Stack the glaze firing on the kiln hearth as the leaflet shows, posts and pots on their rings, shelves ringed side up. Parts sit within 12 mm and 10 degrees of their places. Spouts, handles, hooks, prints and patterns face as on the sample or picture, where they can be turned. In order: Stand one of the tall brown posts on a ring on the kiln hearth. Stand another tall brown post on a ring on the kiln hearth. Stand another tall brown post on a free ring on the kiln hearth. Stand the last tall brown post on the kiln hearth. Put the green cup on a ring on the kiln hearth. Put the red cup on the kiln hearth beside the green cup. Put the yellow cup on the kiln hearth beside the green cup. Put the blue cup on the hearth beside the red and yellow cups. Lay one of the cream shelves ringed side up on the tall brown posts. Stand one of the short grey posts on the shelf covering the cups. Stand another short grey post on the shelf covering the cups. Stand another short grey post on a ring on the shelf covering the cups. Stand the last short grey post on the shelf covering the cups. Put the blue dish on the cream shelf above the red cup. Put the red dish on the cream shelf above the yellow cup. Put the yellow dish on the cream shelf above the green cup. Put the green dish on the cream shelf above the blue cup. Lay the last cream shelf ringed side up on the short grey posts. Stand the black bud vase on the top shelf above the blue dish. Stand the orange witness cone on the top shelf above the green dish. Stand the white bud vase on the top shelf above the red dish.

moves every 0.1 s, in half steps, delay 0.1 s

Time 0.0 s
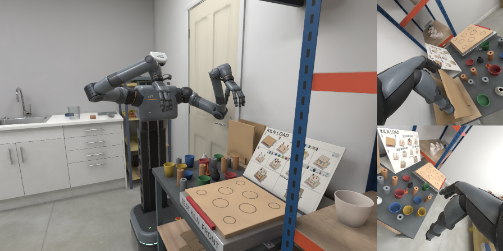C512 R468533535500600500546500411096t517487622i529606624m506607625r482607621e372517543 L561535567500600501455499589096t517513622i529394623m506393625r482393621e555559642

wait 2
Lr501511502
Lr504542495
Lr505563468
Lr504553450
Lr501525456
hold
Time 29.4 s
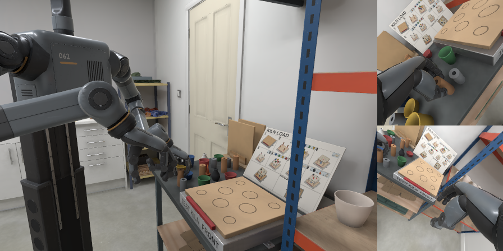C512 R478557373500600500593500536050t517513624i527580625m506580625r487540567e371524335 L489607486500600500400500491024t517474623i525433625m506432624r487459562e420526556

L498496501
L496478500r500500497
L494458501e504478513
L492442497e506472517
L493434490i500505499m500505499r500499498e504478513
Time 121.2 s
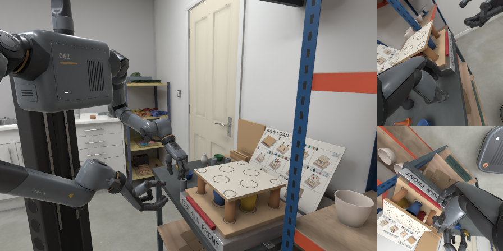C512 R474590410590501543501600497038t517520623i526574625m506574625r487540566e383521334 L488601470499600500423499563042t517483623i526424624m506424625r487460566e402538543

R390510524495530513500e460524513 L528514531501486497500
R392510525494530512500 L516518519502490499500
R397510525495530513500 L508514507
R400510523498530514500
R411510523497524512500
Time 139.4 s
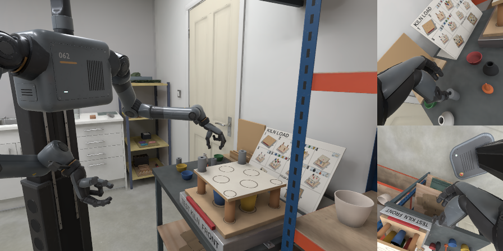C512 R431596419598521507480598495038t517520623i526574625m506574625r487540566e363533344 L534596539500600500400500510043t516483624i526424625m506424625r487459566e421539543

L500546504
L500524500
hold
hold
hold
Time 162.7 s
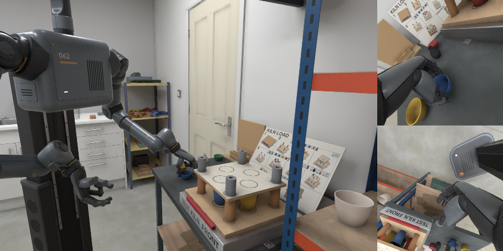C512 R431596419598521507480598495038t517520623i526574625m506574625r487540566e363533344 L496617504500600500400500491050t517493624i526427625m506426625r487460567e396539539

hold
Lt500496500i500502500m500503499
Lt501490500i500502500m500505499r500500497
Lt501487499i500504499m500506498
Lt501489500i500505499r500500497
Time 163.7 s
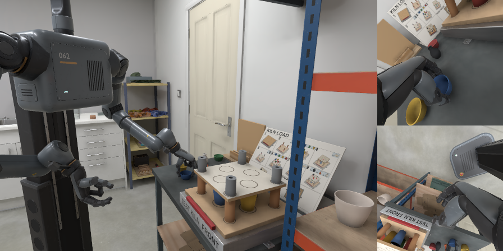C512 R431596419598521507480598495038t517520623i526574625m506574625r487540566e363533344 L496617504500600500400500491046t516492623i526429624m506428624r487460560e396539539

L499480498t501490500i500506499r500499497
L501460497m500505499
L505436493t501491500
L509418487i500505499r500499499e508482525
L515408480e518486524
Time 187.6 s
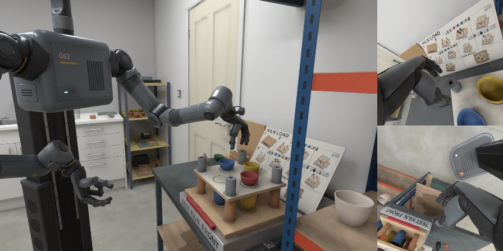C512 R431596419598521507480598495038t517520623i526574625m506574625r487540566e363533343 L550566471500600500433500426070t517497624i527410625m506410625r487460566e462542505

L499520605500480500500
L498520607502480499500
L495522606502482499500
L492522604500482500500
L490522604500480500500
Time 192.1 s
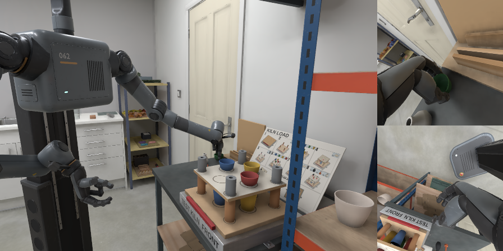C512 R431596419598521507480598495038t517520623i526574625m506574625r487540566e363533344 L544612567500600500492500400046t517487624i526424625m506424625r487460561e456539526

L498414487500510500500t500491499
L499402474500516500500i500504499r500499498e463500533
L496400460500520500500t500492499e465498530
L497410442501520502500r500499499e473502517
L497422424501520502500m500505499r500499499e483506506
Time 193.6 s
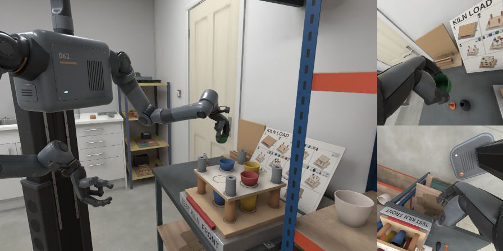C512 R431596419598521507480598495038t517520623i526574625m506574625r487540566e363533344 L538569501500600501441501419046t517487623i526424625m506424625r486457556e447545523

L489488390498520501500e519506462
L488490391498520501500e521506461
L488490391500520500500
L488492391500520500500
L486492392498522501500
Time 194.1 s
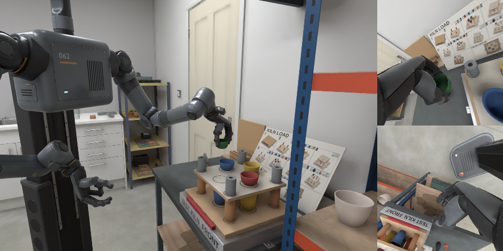C512 R431596419598521507480598495038t517520623i526574625m506574625r487540566e363533344 L535566470500600501426501432046t517487623i526424625m506424625r486457556e453546511

L485494390498522501500
L485496390498520501500e523496451
L486500392500520500500e523492451
L485506394500520500500e517494448
L485512399498520501500e513494447
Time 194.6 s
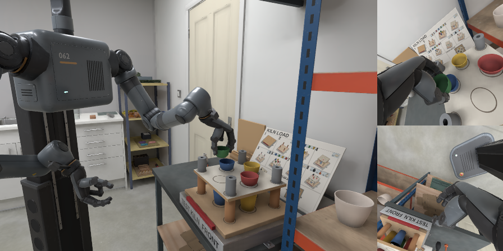C512 R431596419598521507480598495038t517520623i526574625m506574625r487540566e363533344 L530566440500600501414500448046t517487623i526424625m506424625r486457556e458545497

L488522415498516501500e507496459
L490530434498514501500
L493538461
L496538482
L498524496
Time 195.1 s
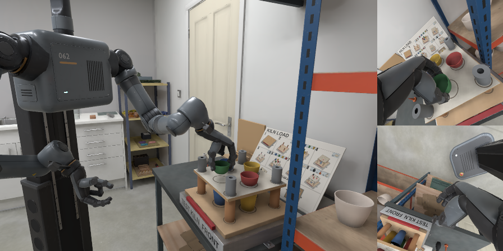C512 R431596419598521507480598495038t517520623i526574625m506574625r487540566e363533344 L528574424499600500410500457046t517487623i526424625m506424625r486457556e458545489

hold
hold
hold
hold
L504506500
L505514502
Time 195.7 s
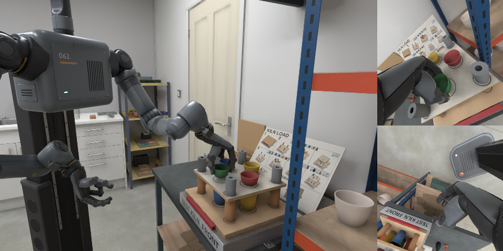C512 R431596419598521507480598495038t517520623i526574625m506574625r487540566e363533344 L528575424499600500410499457046t517487623i526424625m506424625r486457556e458545489

L503514501
L503510501t501494500i500503500m500504499
L502506499t500498500i500501500m500501500
L500504500t500501500i500499500m500499500
Lt500501500i500498500
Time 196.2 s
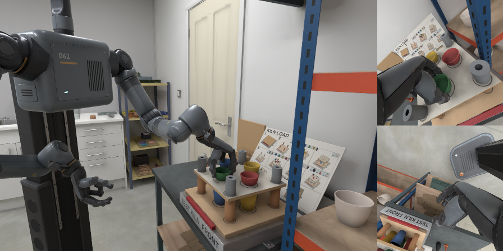C512 R431596419598521507480598495038t517520623i526574625m506574625r487540566e363533344 L528578425499600500410499457047t517488623i526424625m506424625r486457556e458545489

Lt500502500i500498500m500498500
Lt500502500i500497500m500497500
Lt500505500i501493500m500493500r500501502
Lt500505500i501491500m500491500r500501505
Lt500503500r500502506
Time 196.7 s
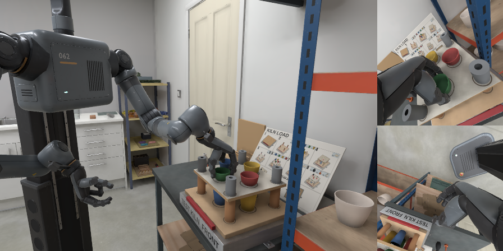C512 R431596419598521507480598495038t517520623i526574625m506574625r487540566e363533344 L528579425499600500410499457057t517492623i527418625m506418625r487458557e458545489

Lr500502506
Li500499500r500501505
L497484499r500500504
L496464497
L498458505499502498500
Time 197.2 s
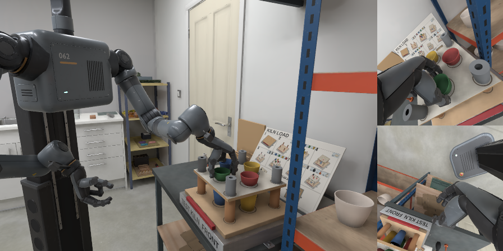C512 R431596419598521507480598495038t517520623i526574625m506574625r487540566e363533344 L528576425499600500410499457064t517494623i527413625m506413625r487460566e458545489

L501462521t500498500i500501500m500501500r500500501
L510470544501500497500t500492500i499506500m500507500
L522476565500500496500t500487500i499511500m500512500e504498549
L531480583499500494500t500488500i499511500m500512499e501498562
L536482594499500494500t500489500i499512500m500513499e494498567
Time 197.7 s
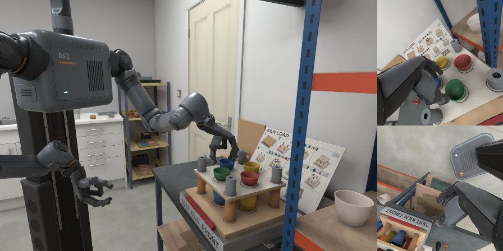C512 R430596419598521507480598495038t517520623i526574625m506574625r487540566e363533343 L532567435503600499409502458047t517485623i526421625m506421625r487460567e459545499

L538482597497498495500t500491500m500506500e492496566
L539482596497498495500t500493500i499506500m500505500e491494564
L539484596498500492500t500498500i500504500m500504500e488492563
L539484596498500492500t500501500i500502500m500501500e486490560
L538484597499500494500t501497499i500504499m500503499r500500499e487488555
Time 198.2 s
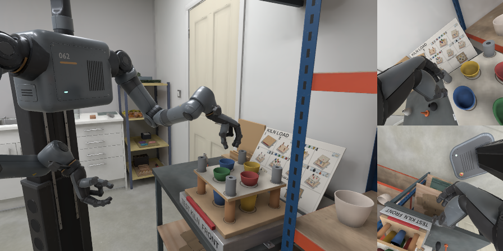C512 R431596419598521507480598495038t517520623i526574625m506574625r487540566e363533343 L543563462509600497410507457026t517475624i525432625m506432624r487460567e456543517

L539486599499500494500t500498500i500501500m500501500r500500499e486486553
L539486599498498492500t500497500i500502500m500502500e485484552
L538486597498498492500t500494499i500503499m500503499r500500497e485482547
L538486597501498493500t500501500i500499500m500500501r500500501e488482544
L536486598501500493500t500502500m500499500
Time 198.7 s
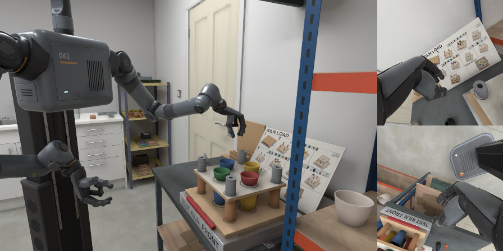C512 R431596419598521507480598495038t517520623i526574625m506574625r487540566e363533344 L554559489515599496411511456019t517471623i525436624m506435624r487460565e452538531

L536486598498500492500t500503501
L537486600498498492500m500499500
L537486600498498492500
L535486601499500494500e497476530
L536486598499500494500e500474529
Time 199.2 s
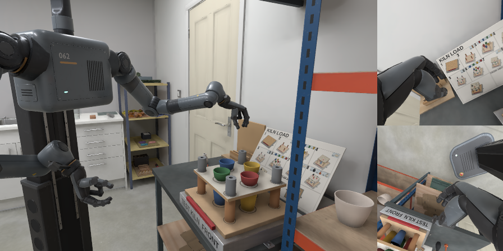C512 R431596419598521507480598495038t517520623i526574625m506574625r487540566e363533344 L565555517521598495412517456024t517473624i525433625m506433625r487460567e450533540

L534486599498498492500e502476523
L534488599498498492500e505478520
L534488599498498492500
L534488599498500492500
L534488599501500493500
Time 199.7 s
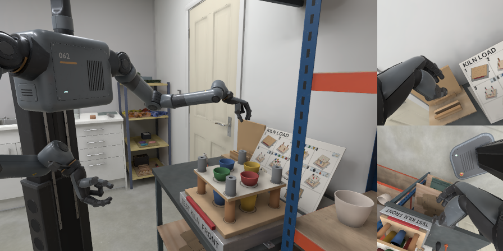C512 R431596419598521507480598495038t517520623i526574625m506574625r487540566e363533344 L576552544527596493413521455024t517473624i525433625m506433625r487460567e453526545

L533492597501498493500
L531496594499498494500
L527502585499498494500
L523506571499498494500
L516518548
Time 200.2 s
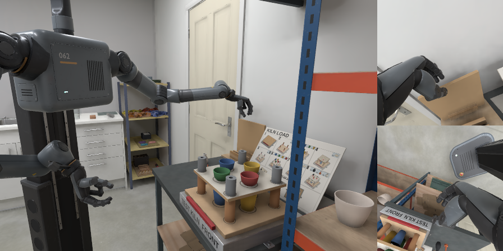C512 R431596419598521507480598495038t517520623i526574625m506574625r487540566e363533344 L585551570533594492415525454024t517473624i525433625m506433625r487460567e461519545

L510526526501500497500
L505524511
hold
hold
hold
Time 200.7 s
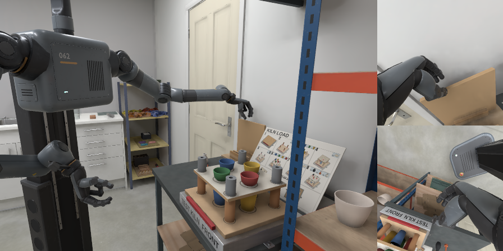C512 R431596419598521507480598495038t517520623i526574625m506574625r487540566e363533344 L587555575534594492415527454024t517473624i525433625m506433625r487460567e463518544

hold
L501522497501500502500t500498500i500501500
L505544496500500504500t500494498i500503499m500502499r500500499
L505548493t500498500i500502500m500502500r500500499
L505538493t500495499i500502500m500503500
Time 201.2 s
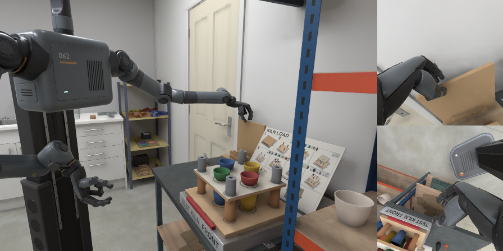C512 R431596419598521507480598495038t517520623i526574625m506574625r487540566e363533344 L587562574532594492415525454018t517470623i525435624m506434624r487460566e465519541

L502528495t500501501m500501501r500500501
L502516495t500497500i500504500m500505500r500500501
L499508498i500505500m500505500
Lt500496500m500506500
Lt500497500i500505500m500505500
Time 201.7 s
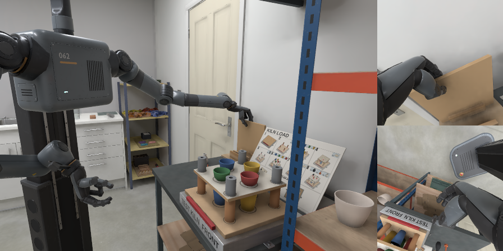C512 R431596419598521507480598495038t517520623i526574625m506574625r487540566e363533344 L588567573532594492415525454011t517467623i525440625m506440625r487460567e466520539

L500500500t500497500i500505500m500505500
Lt500501500i500505500m500500499
Lt501488496i500505498m500506497r500500499
Lt503475490i499510495m500511494r500500497
Lt505466484i499515493m500516492
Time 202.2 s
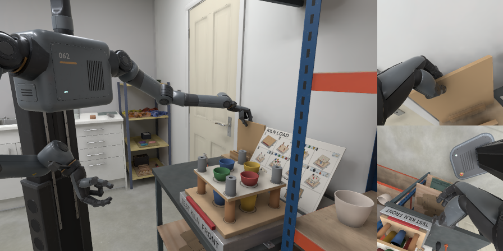C512 R431596419598521507480598495038t517520623i526574625m506574625r487540566e363533344 L588567573532594492415525454006t517465623i524443624m506442624r487460566e466520539

Rt500503500i500496500m500497500 L500498500r500500497
Rt500505500i499494500m500495500 L501492497505500502500i499516493m500516492r500500497
Rt500505500m500495500 L502484495511500504500r500500497
Rt500504499i500497499m500498499 L502474490516500506500r500500497
Rt501513497i499493498m500494498r500500498 L503464488520500506500
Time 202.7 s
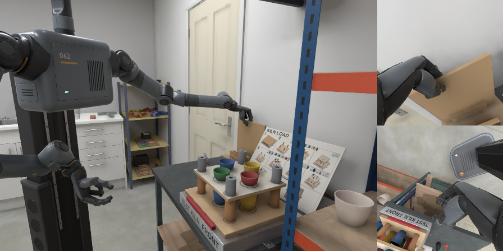C512 R431596419598521507480598495027t517525623i525568625m506569624r487540566e363533344 L588566573529596499414525456005t517464623i524443624m506443625r487460561e466520539

Rt500501500i500499500m500499500r500499500 L500456487521502508500r500500497
Rt501507499i500496500m500496500r500500499 L498448487519502507500
Rt500494502i500504501m500502501r500500501 L498438487512500503500
L497432490r500499498
L497432495e497480517
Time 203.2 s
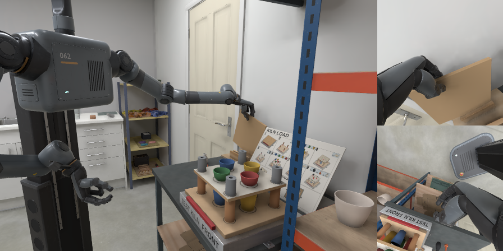C512 R431596419598521507480598495023t517528623i525567625m506567624r487540566e363533344 L589554571524596512413527460005t517464623i524443624m506443624r487459558e466518540

L497436495e499480516
L495436494501504497500r500498499e497482517
R501500497 L492436488502508499500e495482518
R521498499500504500500 L488430479500514500500e489478523
R547494497500510500500 L481426469499520498500
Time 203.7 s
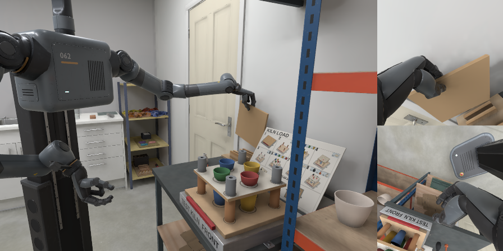C512 R433596419598521506479598495026t517526624i525568625m506568624r487540566e364534344 L588539568525596510410527465005t517464623i524443624m506444624r486457556e465513545

R571490495500516500500 L474428455499522498500
R586486490500518500500 L467434440500524500500
R594480484500520500500 L462440425500528500500
R595476477501520502500e557514517 L455446415497530499500
R592470469503518507500 L450452409497532499500
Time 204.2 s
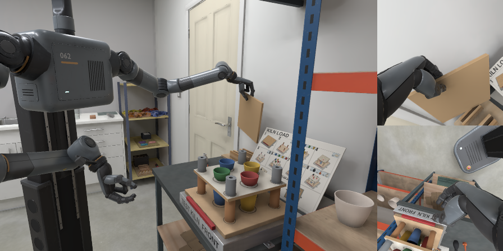C512 R458592415597521489478598499026t517525624i525568625m506568624r487540566e376539349 L580524551527596503405528488005t517464623i524443624m506444624r486457556e457511552

R587462463506516513500 L448458405498532501500
R579456456511514519500 L448462405498532501500
R573450449517512525500 L447466403497532499500
R566444444521510530500 L447470403497530499500
R558440441523510529500 L449472403498530501500e489500505
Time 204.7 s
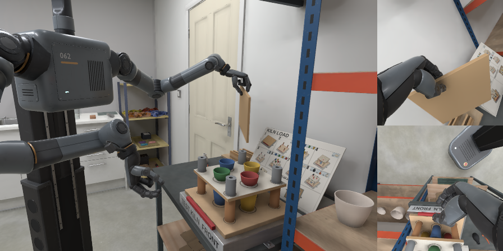C512 R480580402589542481460590515026t517525624i525568625m506568624r487540566e390534345 L566516525527596494405528516005t517464623i524443624m506444624r486457556e451513555

R551436440522510527500 L450472404498532501500e495496504
R546432443524510526500 L448472405496532502500e499496503
R539424443524510526500 L448472405496532502500
R535418448526510525500e533464486 L449474403497532499500
R525412459527510525500 L451474402497532499500
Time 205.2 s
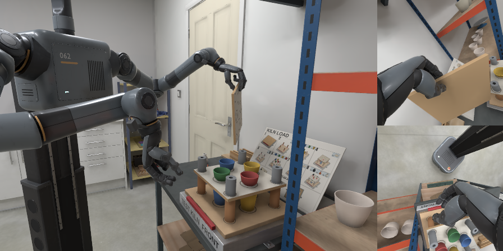C512 R492560387573566486443572539026t517525624i525568625m506568624r487540566e399522339 L552511499523596486414527544005t517464623i524443624m506444624r486457556e451512555

R516408473526510523500 L452474403496532502500
R506404495528510522500 L450474404496532502500
R496406515528510522500 L450476404498530501500
R487410533529510519500 L450476404498530501500
R480418547530510517500e530476503 L452476405496532502500t503469485m500514493
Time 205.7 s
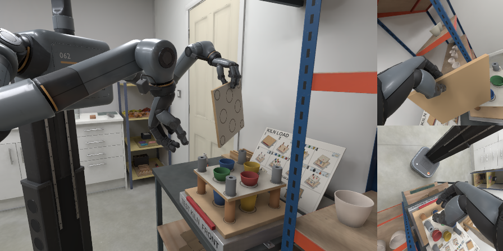C512 R493534388558582501435545561026t517525624i525568625m506568624r487540566e409515339 L539506472517596479431526567005t517464623i524443624m506444624r486457556e458510553

R479424559530510517500e526472499 L454480409496530500500
R479428563532512516500e525482506 L457482414497528499500
R480434569534510515500 L461488423498524501500
R484440572534510515500 L466492434498520501500
R492444575533510513500 L471500445496518502500
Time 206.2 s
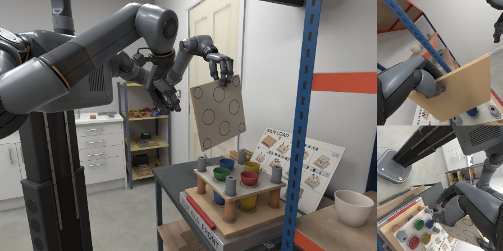C512 R488515406546586522438514577026t517525624i525568625m506568624r487540566e416511341 L528504449510596475449526582005t516464623i524443624m506443625r486457556e467508546

R501446575531510509500 L477504456496516502500
R513452574520512504500 L484510472
R528460568507516501500 L490512485
R544470559502516499500 L493506495499500498500
R556482548501516497500
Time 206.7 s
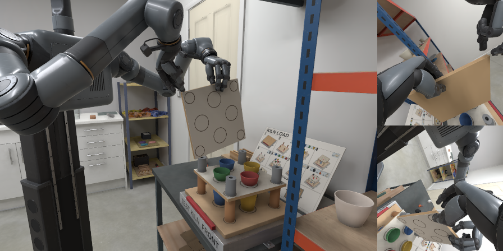C512 R495503426546584529448499585026t517525624i525568625m506568624r487540566e427509350 L524508441508596474455527585005t516464623i524443624m506443625r486457556e469510543

R556494533499514498500
R544502519499510498500
R523504507501506497500
L496492500
hold
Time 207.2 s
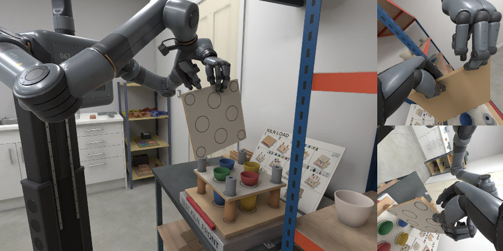C512 R505503431548584525455500589026t517525624i525568625m506568624r487540566e433506355 L525508442508596474455527585005t516464623i524443624m506443625r486457556e469510544

R495498498 L494492501498500501500
hold
hold
L498492501
hold
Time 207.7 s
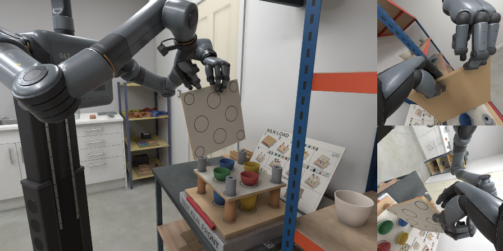C512 R505503431549584525455500589026t517525624i525568625m506568624r487540566e432506354 L524508442508596473455527585005t516464623i524443624m506443625r486457556e469510544

R495498498 L496490500
R493496499
L494490501
hold
hold
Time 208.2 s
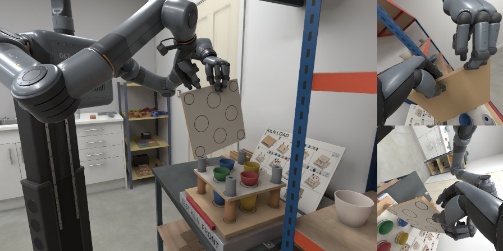C512 R504503430549584525455500589026t517525624i525568625m506568624r487540566e432506354 L524508442508596473455527585005t516464623i524443624m506443625r486457556e469510544

hold
R502506504497496495500t500502500i500499500
R508514507495492489500t500509498i500496499m500498499r500500499
R511520508496494491500t500503500i500498500m500498500r500500501
R512520507t500505499i500498500r500500501
